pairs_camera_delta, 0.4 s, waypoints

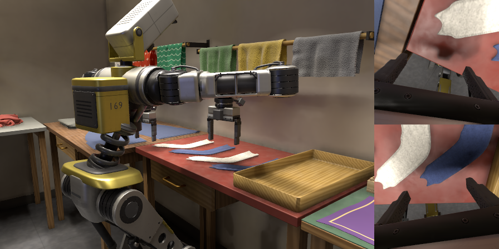R 134 54 1113, 1 98 18, 73 12 -67, 106. L -197 59 1414, 2 98 18, 77 10 -63, 106. Base. Camera 1130, -2 -98 -18

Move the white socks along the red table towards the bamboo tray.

R: position x=-8 y=+0 z=+66 rotation rx=+0.4 ry=+16.5 rz=+4.8 grip=-7 | L: position x=+13 y=+1 z=+7 rotation rx=-0.1 ry=-3.2 rz=-0.5 grip=-7 | base forward=+0 left=+0 turn_left=+0.0
